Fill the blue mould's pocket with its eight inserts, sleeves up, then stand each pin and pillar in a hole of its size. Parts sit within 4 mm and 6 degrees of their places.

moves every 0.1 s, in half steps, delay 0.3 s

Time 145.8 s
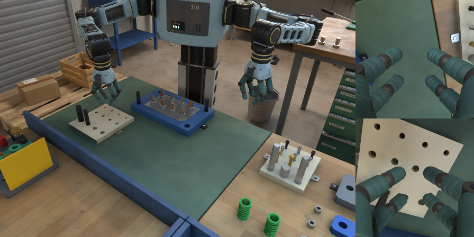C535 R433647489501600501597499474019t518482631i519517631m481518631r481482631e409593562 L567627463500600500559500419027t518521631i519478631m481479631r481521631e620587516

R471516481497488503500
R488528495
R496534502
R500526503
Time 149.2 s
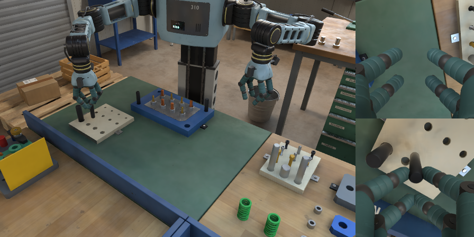C535 R422644482499600499600501492011t518488630i519515631m481505631r481494631e413591557 L567627463500600500559500419027t518521631i519478631m481479631r481521631e620587516

R614498607503534497500
R614500607503534497500
R614500607503534497500e496510510
R615500606503532497500e500506500
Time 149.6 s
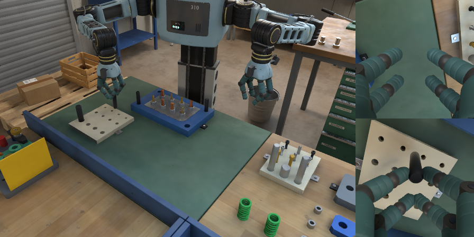C535 R441644500499600499597501474011t518488630i519515631m481505631r481494631e405593567 L567627463500600500559500419027t518521631i519478631m481479631r481521631e620587516

R614500607503532497500
R611500604501532499500
R602500596501530499500
R580500576501524499500
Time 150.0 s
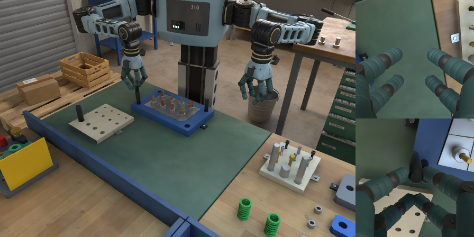C535 R460645519499600499589500455011t518488630i519515631m481505631r481494631e403594570 L567627463500600500559500419027t518521631i519478631m481479631r481521631e620587516

R555502553503516497500
R528502529
R512500514
hold
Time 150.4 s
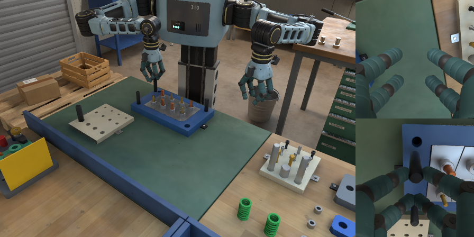C535 R477645534499600499580500441011t518488630i519515631m481505631r481494631e407597566 L567627463500600500559500419027t518521631i519478631m481479631r481521631e620587516

hold
hold
R497502503
R497508503
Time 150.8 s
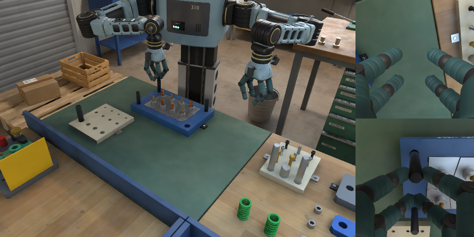C535 R479645536500600500579500439011t518488630i519515631m481505631r481494631e408598564 L567627463500600500559500419027t518521631i519478631m481479631r481521631e620587516

R497518503
R499524504
R499528504
R500526503
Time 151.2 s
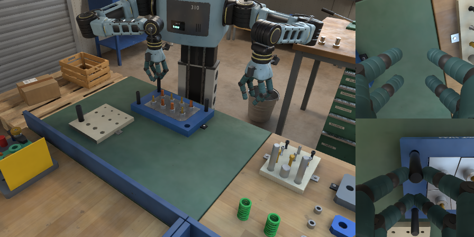C535 R479646536500600500579500439011t518488630i519515631m481505631r481494631e408598564 L567627463500600500559500419027t518521631i519478631m481479631r481521631e620587516

R500520503
R500514503
hold
R499502501
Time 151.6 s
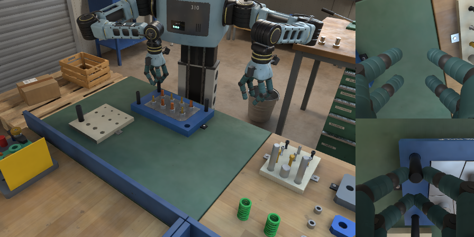C535 R479651537500600500579500439011t518488630i519515631m481505631r481494631e408600565 L567627463500600500559500419027t518521631i519478631m481479631r481521631e620587516

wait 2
R500498503t500505498i500492497m500492496r500508496
R500494503t500501500i500501500m500501500r500501500
R502478504t500498500i500502500m500502500r500498500
R499464501t500496500i500504500m500504500r500496500
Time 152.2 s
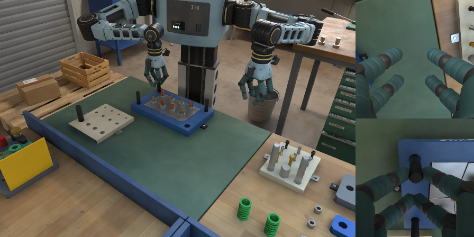C535 R479652537500600500579500439011t518488630i519515631m481505631r481494631e408601565 L567627463500600500559500419027t518521631i519478631m481479631r481521631e620587516

R487464493t500491500i500508500m500513500r500488500
R470474483t500493500i500506500m500513500r500488500
R440486461i500501500
R413494444
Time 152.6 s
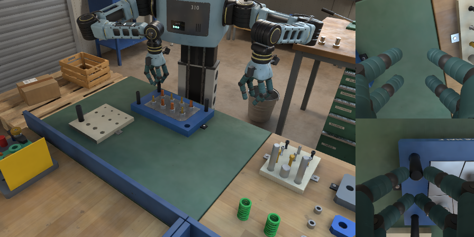C535 R479649537500600500579500439015t518486631i519517631m481507631r481492631e408600565 L567627463500600500559500419027t518521631i519478631m481479631r481521631e620587516

R391498430i500498500
R382500424e476482538
R378500420m500501500e483484528
R376500419e489482515
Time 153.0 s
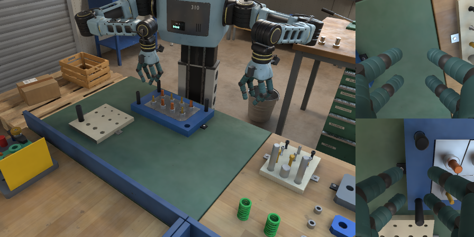C535 R470646530500600501579500439026t518479631i519521631m481519631r481480631e404597569 L567627463500600500559500419027t518521631i519478631m481479631r481521631e620587516

R376500419
R376498419
R376498419
R378498420
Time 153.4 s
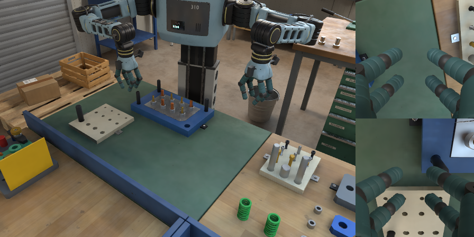C535 R450646516501600501579500439025t518479631i519521631m481520631r481480631e401594575 L567627463500600500559500419027t518521631i519478631m481479631r481521631e620587516

R379500419
R381500420
R391500427
R407500439
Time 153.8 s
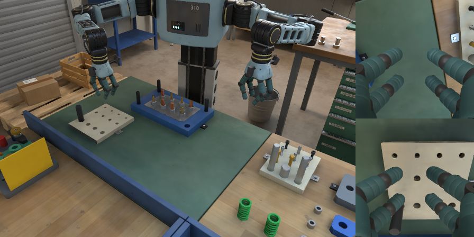C535 R428646501501600501579500439025t518479631i519521631m481521631r481480631e402593572 L567627463500600500559500419027t518521631i519478631m481479631r481521631e620587516

R439510460
R465522479
R486532492
R496536499
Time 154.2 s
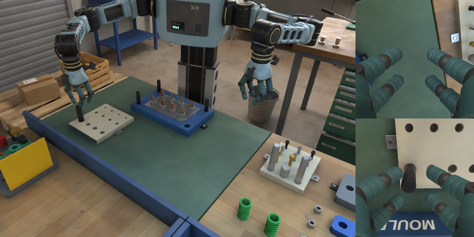C535 R409646487502600501579499439025t518479631i519521631m481521631r481480631e408592563 L567627463500600500559500419027t518521631i519478631m481479631r481521631e620587516

R499528501
hold
hold
hold
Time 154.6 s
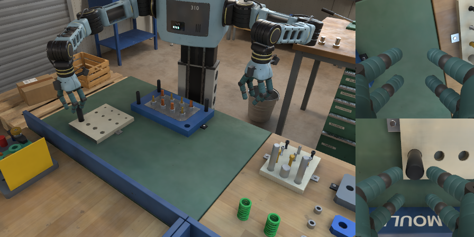C535 R404651483501600501579500439025t518479631i519521631m481521631r481480631e411594560 L567627463500600500559500419027t518521631i519478631m481479631r481521631e620587516

hold
Rt500510500i500490500m500495500r500505500
hold
Rt500504500i500495500m500495500
Rt500498499i500501499m500495500r500505500
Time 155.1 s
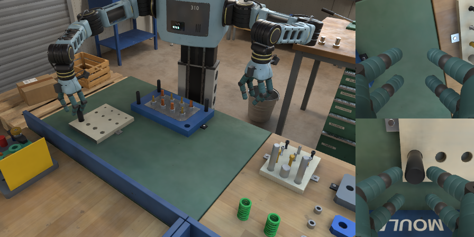C535 R404653483500600500579500439025t518479631i519521631m481521631r481480631e411595560 L567627463500600500559500419027t518521631i519478631m481479631r481521631e620587516

Rt500498499m500495500r500505500
Rt500504499i500494498m500498499r500502499
Rt500510498i500486496m500492497r500508497
Rt500514495i500479492m500486493r500514493
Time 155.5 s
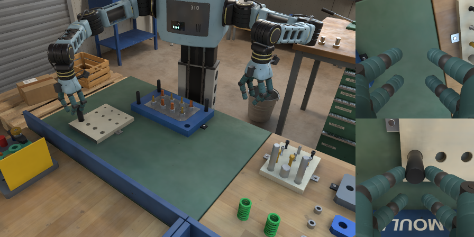C535 R404653483500600500579500439019t518483632i519518632m481515631r481485631e411595560 L567627463500600500559500419027t518521631i519478631m481479631r481521631e620587516

Rt500515494i500478490m500484492r500516492
Ri500478490r500511494
R502492504m500491496
R502480504i500478491
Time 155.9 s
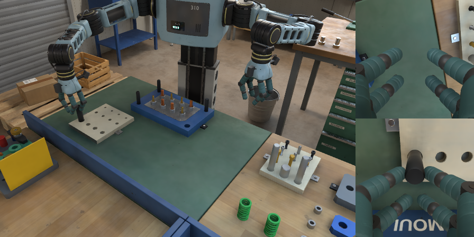C535 R404653483500600500579500439017t518484631i519517631m481508629r481492629e411595560 L567627463500600500559500419027t518521631i519478631m481479631r481521631e620587516

R500464503e501482496
R500452503e501476496
R511454502500504500500e501478499
R528470502500512500500e503486494
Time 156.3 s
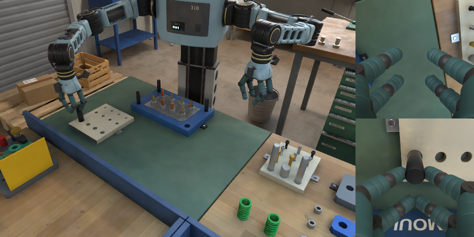C535 R404652483500600500579500439016t518484631i519517631m481506628r481494627e410594560 L567627463500600500559500419027t518521631i519478631m481479631r481521631e620587516

R558486496500526500500
R593494493500542500500
R626498490500556500500
R643498490500564500500
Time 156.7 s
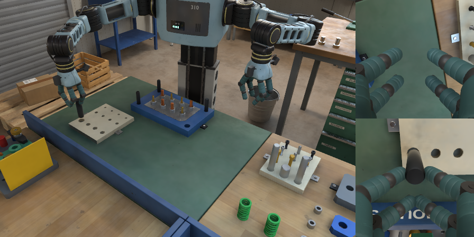C535 R406645483500600500578500437016t518484631i519517631m481506628r481494627e410591561 L567627463500600500559500419027t518521631i519478631m481479631r481521631e620587516

R650498491499566499500
R652496491500568497500e544506461
R654496492500568497500e553504454
R654498492500568497500e563502449
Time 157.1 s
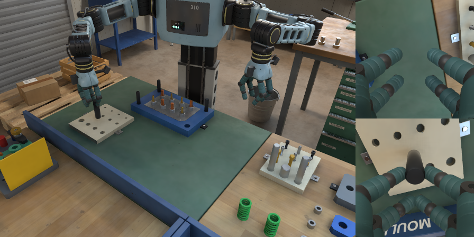C535 R425645482499600500555500417016t518484631i519517631m481506628r481494627e413592558 L567627463500600500559500419027t518521631i519478631m481479631r481521631e620587516

R655498493499568499500
R655498493499568499500
R658496493499568499500
R658496493500568497500
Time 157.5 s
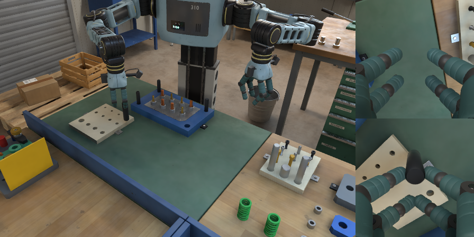C535 R452645480500600500517500401016t518484631i519517631m481506628r481494627e421593550 L567627463500600500559500419027t518521631i519478631m481479631r481521631e620587516

R655496493500568497500
R651498492499566499500
R631498496499558499500e614490474
R599500496499542499500
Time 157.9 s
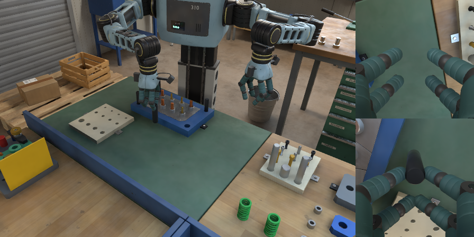C535 R481645479499600500476500403016t518484631i519517631m481506628r481494627e437594542 L567627463500600500559500419027t518521631i519478631m481479631r481521631e620587516

R558500499499526499500
R526500502
R506498503
hold
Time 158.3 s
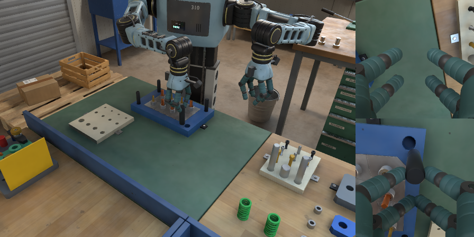C535 R505645478500600501443500418016t518484631i519517631m481506628r481494627e457593538 L567627463500600500559500419027t518521631i519478631m481479631r481521631e620587516

hold
hold
R497500503
R496504502
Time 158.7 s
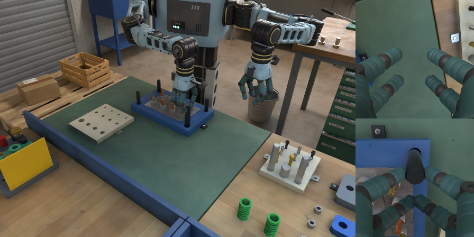C535 R508645477500600500439500421016t518484631i519517631m481506628r481494627e460593537 L567627463500600500559500419027t518521631i519478631m481479631r481521631e620587516

R496514502
R497520503
R497526503
R497524503
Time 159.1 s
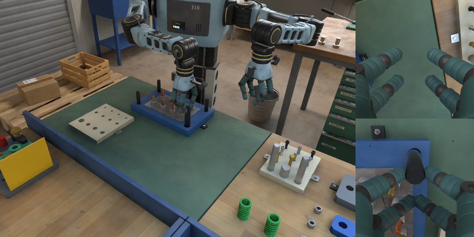C535 R508646477500600500439500421016t518484631i519517631m481506628r481494627e460593537 L567627463500600500559500419027t518521631i519478631m481479631r481521631e620587516

R499520504
R499514504t500513495i500477489m500491495
hold
hold
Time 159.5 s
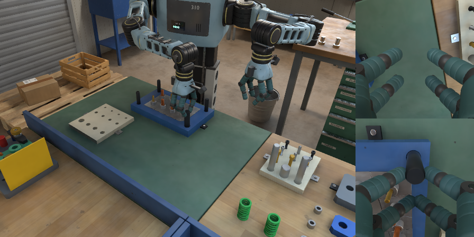C535 R508650477500600500439500421016t518484631i519517632m481506628r481494627e460595538 L567627463500600500559500419027t518521631i519478631m481479631r481521631e620587516

hold
Rt500507498i500488496m500495498r500505498
R496492504t500501500i500501500m500500501r500500501
R484474515t500498500i500502500m500502500r500498500
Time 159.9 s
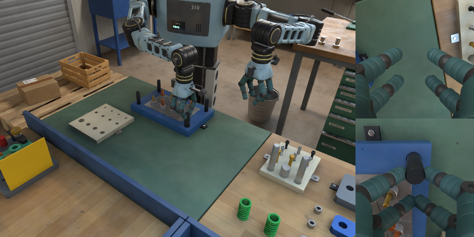C535 R508652477500600500439500421016t518484631i519517631m481506627r481494627e461596538 L567627463500600500559500419027t518521631i519478631m481479631r481521631e620587516

R467450530t500496500i500504500m500504500r500496500
R437416559t500489499i500509499m500513501r500487501
R409392585500502500500t500478500i500520500m500527503r500473503e367470527
R387398602t500469500i500530500m500538503r500462503e355474543
R377422610t500464500i500537500m500544502r500456502e355466560
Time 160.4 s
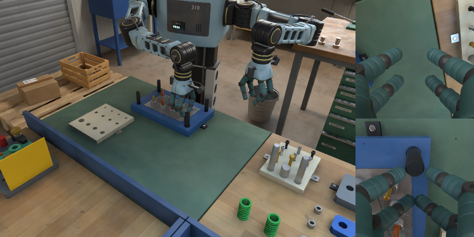C535 R506648479500600500439500421021t518482631i519519632m481508628r481492628e456596538 L567627463500600500559500419027t518521631i519478631m481479631r481521631e620587516

R376458614t500473500i500531499m500537500r500463500e362474577
R377482613t500483499
R377496613
R377498613i500504499
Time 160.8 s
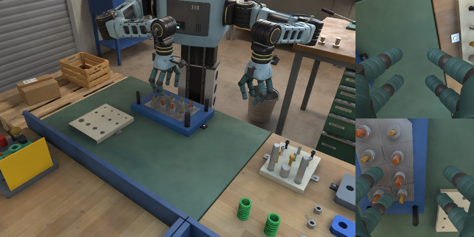C535 R488632494501600498439499421078t518451632i519546633m481542632r481458632e431591544 L567627463500600500559500419027t518521631i519478631m481479631r481521631e620587516

R376500614
R376500614
R379500611
R387500605
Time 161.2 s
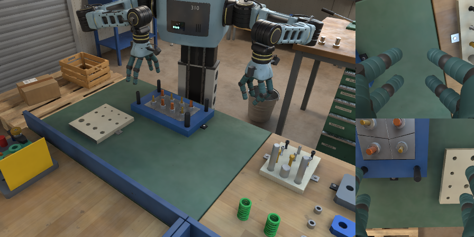C535 R466629513500600498439499421112t518434631i519565631m481565631r481435631e408590562 L567627463500600500559500419027t518521631i519478631m481479631r481521631e620587516

R410500583
R437500559
R465500533
hold
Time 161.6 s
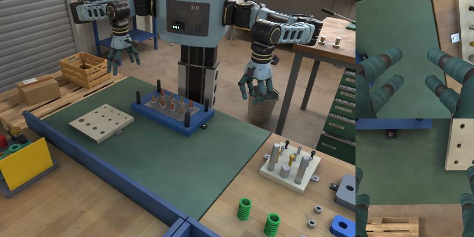C535 R444629531501600499439499421112t518434631i519566631m481566631r481434631e395590589 L567627463500600500559500419027t518521631i519478631m481479631r481521631e620587516

hold
hold
hold
hold
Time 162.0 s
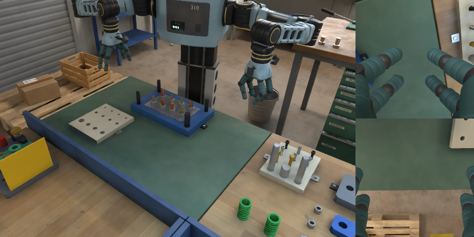C535 R436629539500600499439500421112t518434631i519566631m481566631r481434631e393589601 L567627463500600500559500419027t518521631i519478631m481479631r481521631e620587516

hold
hold
hold
hold
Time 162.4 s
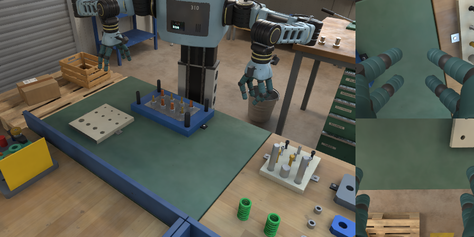C535 R436629539500600500439500421112t518434631i519566631m481566631r481434631e393589601 L567627463500600500559500419027t518521631i519478631m481479631r481521631e620587516

hold
hold
hold
hold
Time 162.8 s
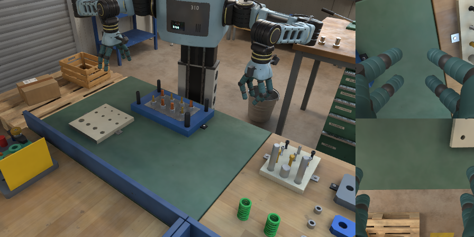C535 R436629539500600500439500421112t518434631i519566631m481566631r481434631e393589601 L567627463500600500559500419027t518521631i519478631m481479631r481521631e620587516

done
